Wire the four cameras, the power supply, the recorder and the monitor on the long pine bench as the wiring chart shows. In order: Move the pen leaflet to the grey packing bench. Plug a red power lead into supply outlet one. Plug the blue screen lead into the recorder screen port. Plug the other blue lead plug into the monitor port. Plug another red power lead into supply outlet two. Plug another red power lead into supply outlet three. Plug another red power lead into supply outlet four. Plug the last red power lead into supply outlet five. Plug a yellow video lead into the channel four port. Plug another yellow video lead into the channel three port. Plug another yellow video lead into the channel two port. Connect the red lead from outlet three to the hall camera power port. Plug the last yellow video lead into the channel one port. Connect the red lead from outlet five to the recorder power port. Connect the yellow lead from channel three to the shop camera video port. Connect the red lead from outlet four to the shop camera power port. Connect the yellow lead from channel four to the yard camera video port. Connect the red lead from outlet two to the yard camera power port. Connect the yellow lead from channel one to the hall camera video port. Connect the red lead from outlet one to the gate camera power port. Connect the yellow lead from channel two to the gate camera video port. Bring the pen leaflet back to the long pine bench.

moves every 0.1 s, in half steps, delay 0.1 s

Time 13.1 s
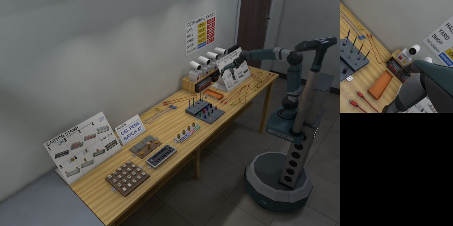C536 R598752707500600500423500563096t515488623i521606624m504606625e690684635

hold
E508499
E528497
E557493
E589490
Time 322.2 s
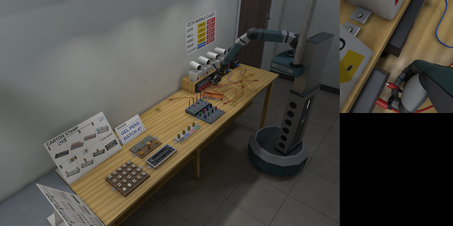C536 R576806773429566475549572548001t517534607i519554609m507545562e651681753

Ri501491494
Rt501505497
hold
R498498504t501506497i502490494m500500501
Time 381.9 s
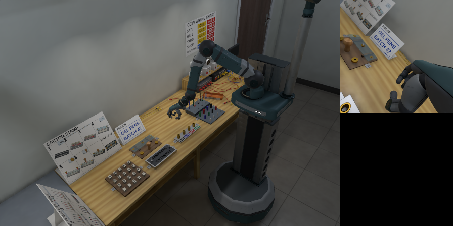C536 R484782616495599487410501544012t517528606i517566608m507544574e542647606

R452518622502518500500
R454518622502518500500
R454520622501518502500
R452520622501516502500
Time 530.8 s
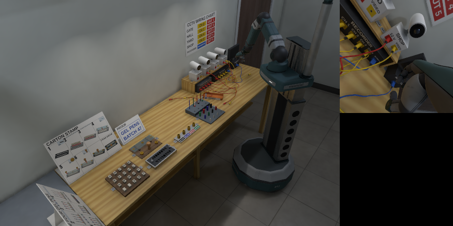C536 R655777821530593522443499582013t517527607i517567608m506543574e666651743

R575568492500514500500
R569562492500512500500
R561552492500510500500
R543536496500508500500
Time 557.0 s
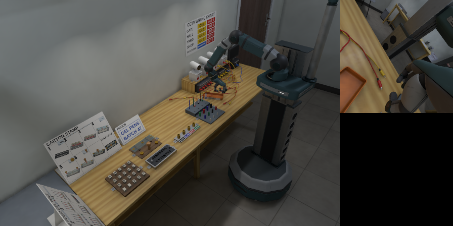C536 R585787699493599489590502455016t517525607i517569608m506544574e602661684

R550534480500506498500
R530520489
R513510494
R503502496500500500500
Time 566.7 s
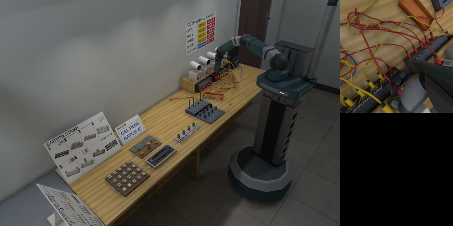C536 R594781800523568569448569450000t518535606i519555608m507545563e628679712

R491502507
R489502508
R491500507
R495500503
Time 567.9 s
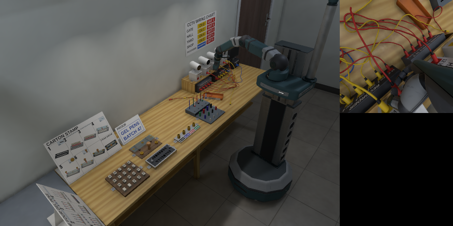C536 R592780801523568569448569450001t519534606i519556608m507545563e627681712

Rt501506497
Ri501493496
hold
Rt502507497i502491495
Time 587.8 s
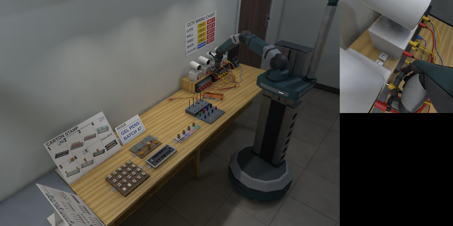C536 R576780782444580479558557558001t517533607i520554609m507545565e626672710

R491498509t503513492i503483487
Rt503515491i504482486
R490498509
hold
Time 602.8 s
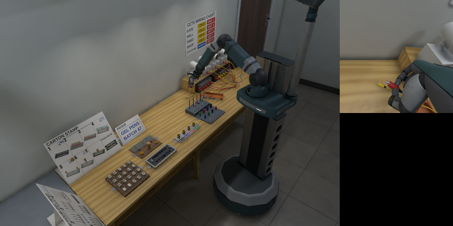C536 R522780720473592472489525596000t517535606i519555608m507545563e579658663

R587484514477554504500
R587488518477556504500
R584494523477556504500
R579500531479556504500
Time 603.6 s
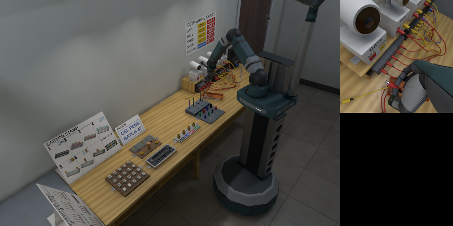C536 R555777734445581480557555561000t517535606i519555608m507545563e594656671

R470520555498504500500
R478510532
R491502513
R496500504t503513494i503488492
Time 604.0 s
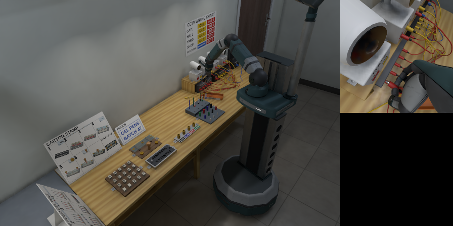C536 R549781743444580480560556557000t517535606i519555608m507545563e592664675

Rt502508496i501491494m500500499
Rt502506497i501494496
hold
R500498500
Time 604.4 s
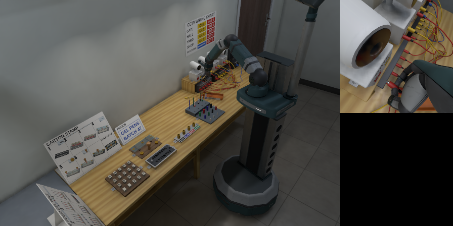C536 R549781744444580480560556558001t518535606i519555608m507545562e591664675

R493496507m500500501
R487494513500498500500
R487496513
R487498511
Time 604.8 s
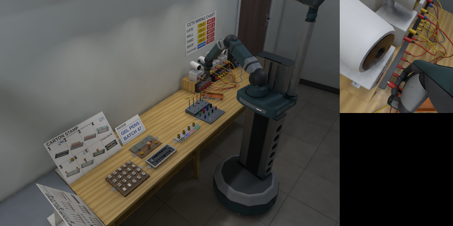C536 R547780745444580480559556558001t518535606i519556608m507545562e591665675

R489498509
R491498509500498500500
hold
R498500502
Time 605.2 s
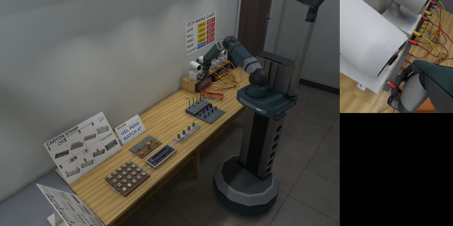C536 R545780747444580479559556559001t518535606i519556608m507545563e590668676

Rt502507497i502492495
Rt501509496i502490494
Rt501510495i502489493
R500500502t502509496i502490494
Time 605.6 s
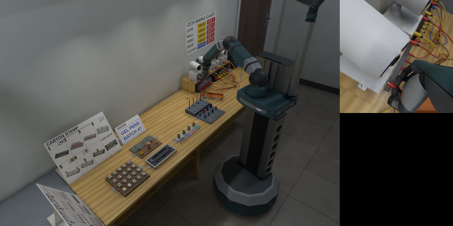C536 R545780747444580479559556559001t518535606i519556608m507545563e590668676

R502500504t502507497i501492495
Ri498491494
R500496504
Rt502506498i500493496
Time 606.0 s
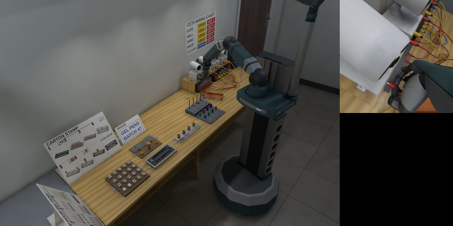C536 R545780748444580479559556559001t518535606i520556608m507545563e590668676

hold
Rt502505498
hold
Rt502507497
R498498504t503512494i503488492m500500501
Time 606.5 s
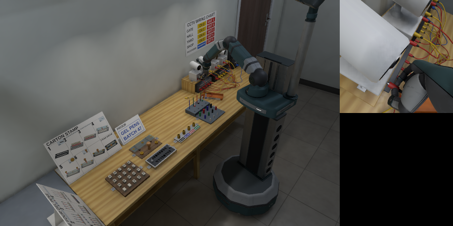C536 R545780748444580479559556559001t518534606i519556608m507545563e590668676

R495498506t503516492i503485490
R491498507t503516491
R491498509t504517491i504484489
R491498509t504516491m500500499
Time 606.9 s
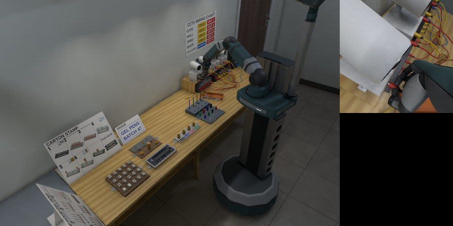C536 R545779748444580479559556559000t517535606i519556608m507545564e590669676

R491498509
R491498509
R491498509
R491496509
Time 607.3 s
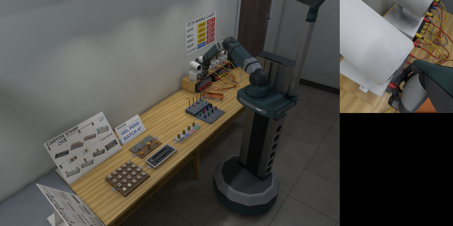C536 R544779749444580479559556559000t517535606i519556608m507545563e590669676

R491496511
R491496511
hold
hold
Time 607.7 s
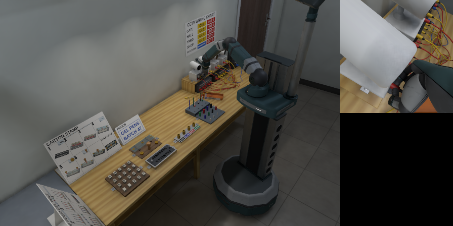C536 R543779749444580479559556558000t517535606i519556608m507545563e589670677

R498498504
R500498502
R502500498
R502498498
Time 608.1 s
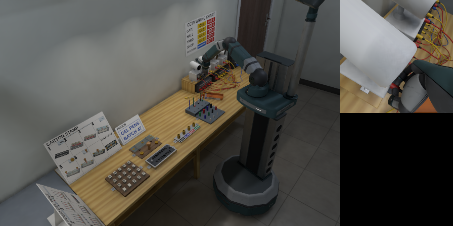C536 R544779749444580479559556559000t517535606i519556608m507545563e589669676

R502498498
Rt503515493i504485490
Rt503516492i504484489
hold
Rt502512494i503487492
Rt501504498i501495498
Rt500499500i500501500
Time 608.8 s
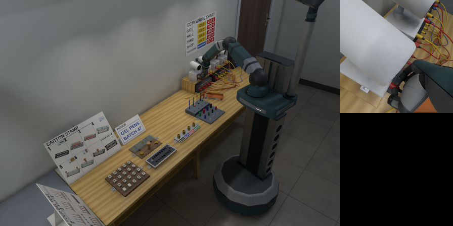C536 R544779749444580479559556559000t518535606i519556608m507545563e590669676

Rt500496501i500503500
Rt500495501i499505499
Rt499489500i499513499m500499505
Rt499493499i499511499m500499506
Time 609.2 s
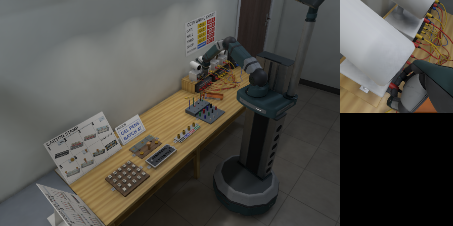C536 R544779749444580479559556559005t518532607i518559608m507545563e590669676

Rt499497499i499507500m500500506
R500500500i500501500m499500506
Rm499500505
R502498500i500499500m500499504
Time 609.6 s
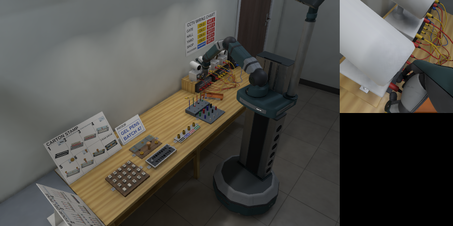C536 R544779749444580479559556559016t517525606i517569608m507544570e590669676

R512488497500502500500
R527474493500504500500m500500501
R549456475500506500500m500500501
R561440460502504500500
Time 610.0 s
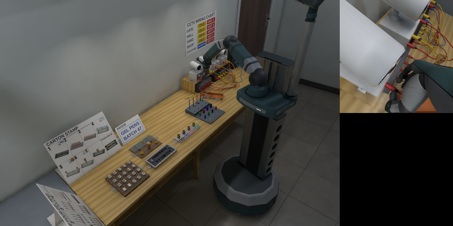C536 R547776749444580480559556558015t517526606i517568608m506543574e591666675

R539426458506492501500
R504420464510478499500
R469436472514462498500
R448460478521450496500
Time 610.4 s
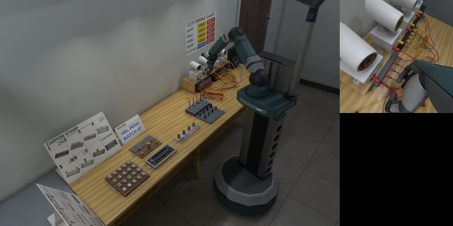C536 R554759740446582481554552567015t517526606i517568608m506543574e597646665

R440480479525446495500
R436490479525446495500
R434496479527446495500
R434506477529448495500
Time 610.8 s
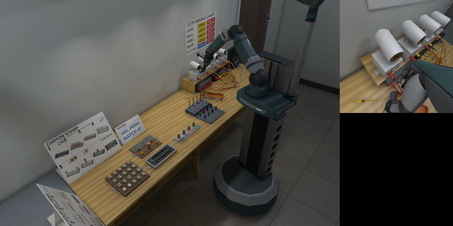C536 R543756736456587476527538588015t517526606i517568608m506543574e594644661

R436522477529450495500
R440540479527454493500
R446562482525458493500
R449578484523464494500
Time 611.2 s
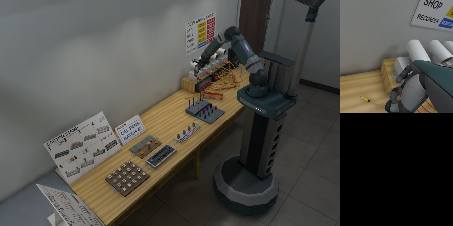C536 R530760732469593481492517598015t517526606i517568608m506543574e588647660

R457592485521472496500
R467600488516478498500
R475596491512482497500
R483586494510488499500
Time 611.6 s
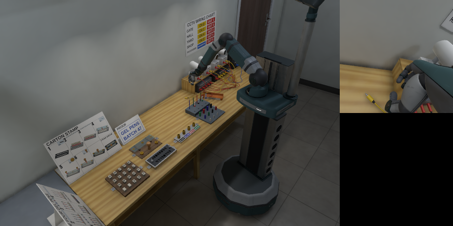C536 R521782729477597489468503595015t517526606i517568608m506543574e578664666

R490562495506494501500
R494538497504496500500
R498516500
R500506500500500500500
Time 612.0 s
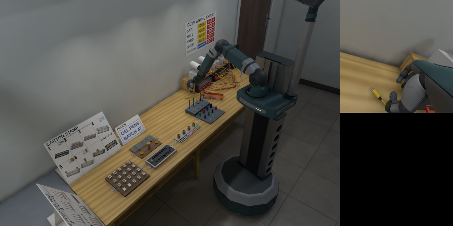C536 R519794728478597492463499593015t517526606i517568608m506543574e575671668

R500500500
hold
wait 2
R492510497500496498500
R485526494503490494500
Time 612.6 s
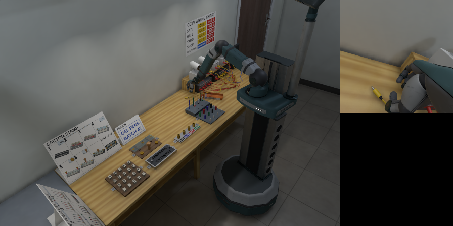C536 R519794728479597492463499593015t517526606i517568608m506543574e575671668

R475554491505482490500
R471572491505480489500
R479566494505486492500
R488548497502492496500
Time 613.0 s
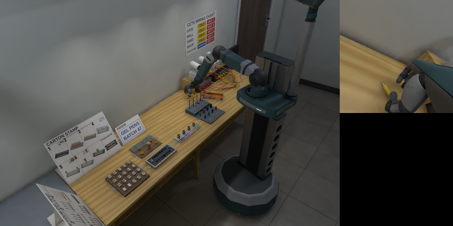C536 R514807726486599493451500587015t517526606i517568608m506543574e571681669

R496528498
R500516498
R500510500
hold
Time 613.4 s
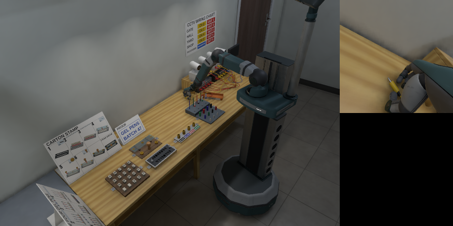C536 R513813726488599493449500586015t517526606i517568608m506543574e569688669

R500502500
hold
hold
Rt500505500i500495500
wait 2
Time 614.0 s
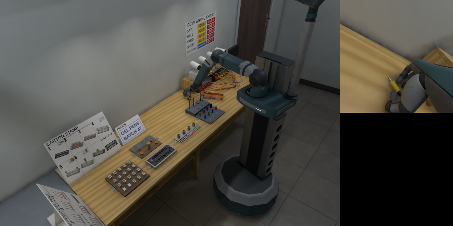C536 R513813726488599493449499586012t517528606i517566608m506543574e569689669

Ri501495500
Ri500495500
Rt500501500i500495500
Rt500503500i500495500
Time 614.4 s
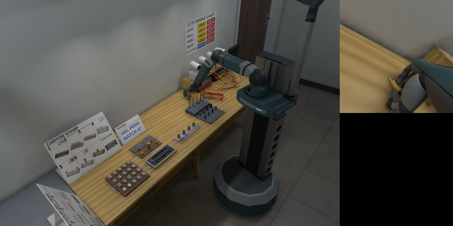C536 R513813726488599493449499586006t517531606i518561608m506543574e569689669

Rt501504500i501495500
Rt500500499i500499499
Rt501502499i501498498m500500499
Rt501504498i501496497m500500497
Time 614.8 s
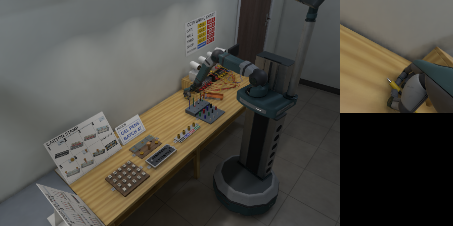C536 R513813726487599493449499586003t517532607i518558608m506543574e569689669

Rt501505498
Rt501505498i501494498m500500497
Rm500500497
Rm500500497
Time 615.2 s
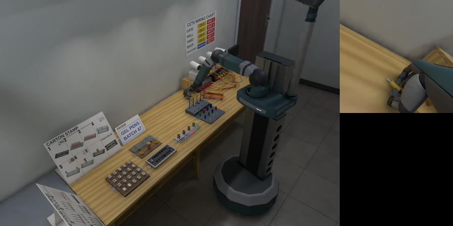C536 R513813726488599493449499586002t518534606i519557607m507543571e569689669

Rt500505498m500500497
Rm500500497
Rt501507497i501493497m500500497
Rt502512494i502489493m500500497
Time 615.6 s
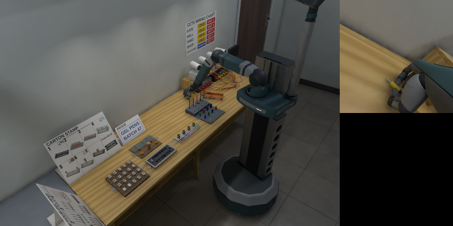C536 R513813726488599493449499586001t517534606i519557608m507544568e569689669

R502496500t502515492i502486491
R502480500m500501498
R504458498498502502500t503515492i500486491m500501498
R513426495494508503500
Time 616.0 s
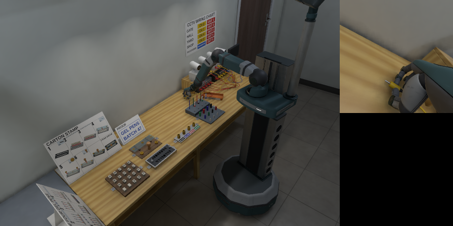C536 R513811726487599494450499586000t516535605i521556607m507544565e570687669

R525400495490516503500m500501499
R541396490483524504500
R554406488477532506500
R566422489473540505500
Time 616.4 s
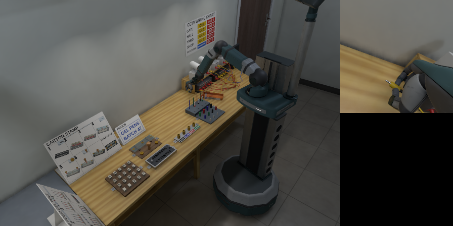C536 R518792725483598488460504591000t516535606i519556607m507545563e574669666

R575434492471546507500
R581448495473548507500
R587460499473550505500
R590470506473552505500
